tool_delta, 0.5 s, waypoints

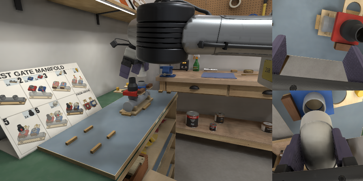R 29 107 854, 8 98 16, -88 0 47, 45. L -30 98 648, -31 94 15, 43 0 90, 94. Base. Camera 1205, -1 27 96, 100 4 0

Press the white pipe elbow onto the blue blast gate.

R514499519499500495490 L499500500500500500500 B500500500
